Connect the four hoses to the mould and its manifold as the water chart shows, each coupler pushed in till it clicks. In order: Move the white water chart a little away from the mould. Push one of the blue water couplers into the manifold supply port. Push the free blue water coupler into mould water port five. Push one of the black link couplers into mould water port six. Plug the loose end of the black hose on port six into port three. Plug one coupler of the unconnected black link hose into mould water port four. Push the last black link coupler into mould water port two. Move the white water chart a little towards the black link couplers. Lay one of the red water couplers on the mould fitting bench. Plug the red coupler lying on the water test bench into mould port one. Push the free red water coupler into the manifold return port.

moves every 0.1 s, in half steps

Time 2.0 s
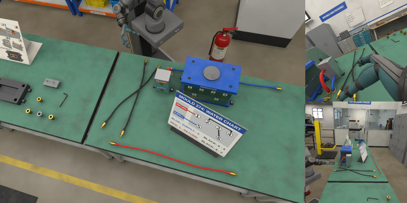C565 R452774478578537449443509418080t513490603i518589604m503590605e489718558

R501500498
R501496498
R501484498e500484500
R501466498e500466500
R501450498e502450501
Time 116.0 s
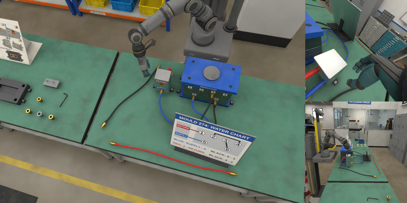C565 R476766419523596515499515401029t513518604i518561605m503561605e529702476

R481548564481456498500
R489550562481454498500
R496552558481454498500
R502554557481454496500
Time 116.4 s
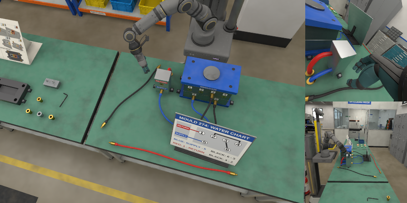C565 R474774429522597510524504403029t513518604i518561605m503561605e523706479

R508556554481454498500
R512558553481454498500
R517558551481454498500
R521558551483454498500
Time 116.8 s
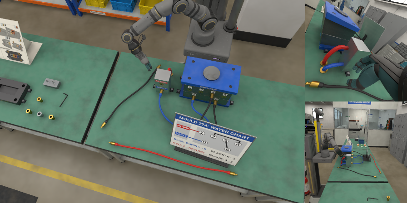C565 R475784438521598504549493413029t513518604i518561605m503561605e517710482

R525558548484454500500
R524558546484456500500
R526558543484454501500
R525554542484456501500
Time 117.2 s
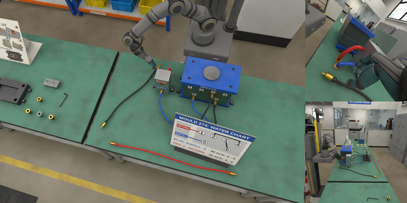C565 R479794445521598500569485429029t513518604i518561605m503561605e513713483

R519538529488468503500
hold
hold
hold
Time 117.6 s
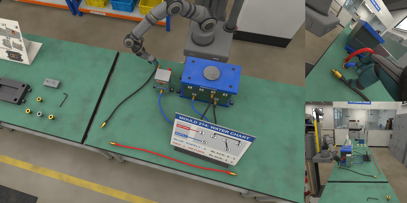C565 R481798449520598498579483441029t513518604i518561605m503561605e512715484

hold
hold
hold
R502500498
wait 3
R506520499
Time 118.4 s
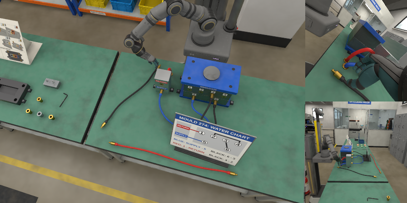C565 R482798449520598498579483440029t513518604i518561605m503561605e512715484

R510544498500502498500
R511562495500504498500
R511566495
R511558495
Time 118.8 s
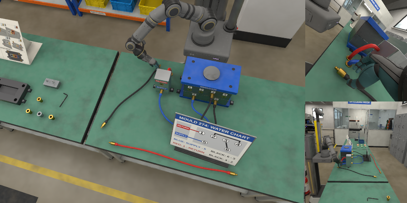C565 R483807449520598497577482439029t513518604i518561605m503561605e509718484

R510548498
R506530499
hold
hold
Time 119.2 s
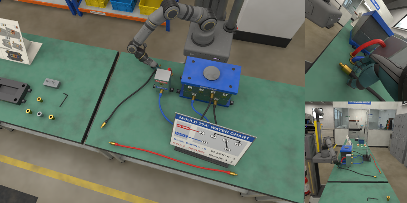C565 R484812448520598497577482439029t513519604i518561605m503561605e508720483

Rt500502500i500497500m500497500
Rt500504500i500495500m500495500
Ri500495500m500495500
Ri500495500m500495500
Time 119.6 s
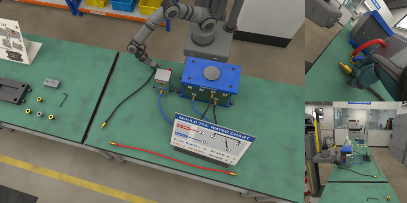C565 R484813449520598497577483439022t513521604i518557605m504557605e508720483

Rt500503501i500495500m500495500
Ri500495500m500495500
Rt500503500i500494500m500495500
Rt500505500i500494500m500495500
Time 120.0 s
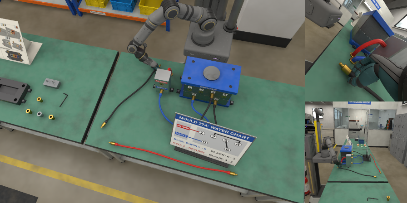C565 R484813449520598497577483439015t513524605i518551606m504551605e508720483

Rt500506500i500499500m500495500
Rt500501500m500494500
Rm500494499
Rt500500499m500493499
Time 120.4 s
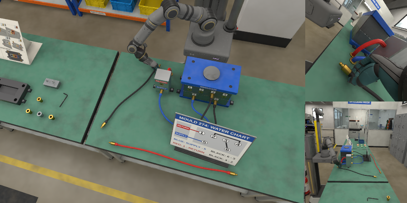C565 R484813448520598497577483439011t513524605i518551606m503546606e508720483

Rt500504499i500497499m500498499
Rt501513497i499492498m500496498
Rt502522493i499487495m501493496
Rt502527490i499484493m501491495
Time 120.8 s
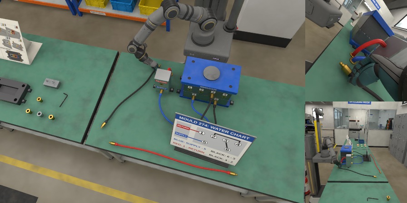C565 R484813448520598497577482439009t513525605i517549606m503545606e508720483

Ri499484493
hold
Rt502526489
Ri501484493
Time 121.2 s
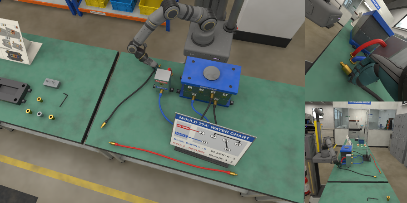C565 R484813448520598497577482439008t513526605i515549605m504545606e508720483

Rm500490495
hold
hold
hold
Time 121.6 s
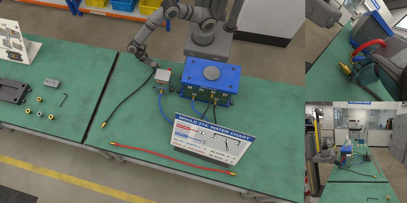C565 R484813448520598497577482439008t513526605i519548605m503545606e508720483

R500472498
R502438498
R501398494500496500500
R502376491500492500500
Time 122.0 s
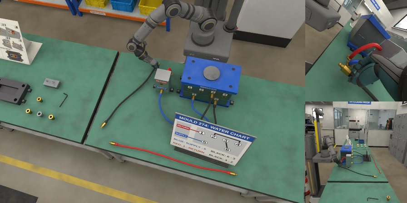C565 R484805448520598497578482439008t513526605i519548605m503545606e511716484

R503364487502488500500
R505362485502486500500
R514364472500484498500
R526372460500486498500
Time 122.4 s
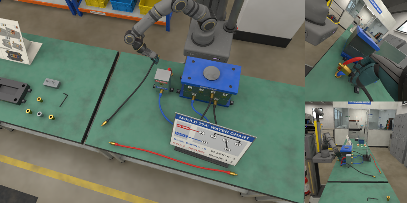C565 R485783446520598499582483445008t513526605i519548605m503545606e518708484

R544388439500494498500
R559404424500506500500
R572424408500512500500
R579438401500516498500
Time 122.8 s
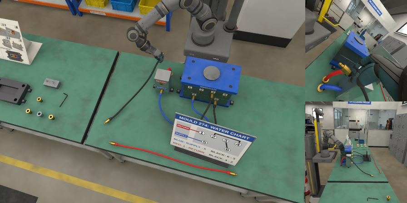C565 R494766434520598499582483445008t513526605i519548605m503545606e526702483

R582448398500516498500
R584452396500518498500
R584454396500518500500
R584454396500516500500
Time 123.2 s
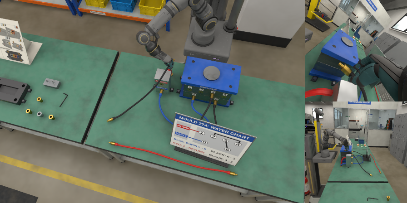C565 R507757417520598498576483437008t513526605i519548605m503546606e534698481

R584452396498516500500
R584452396498516498500
R584452396498518500500
R584454396498518500500
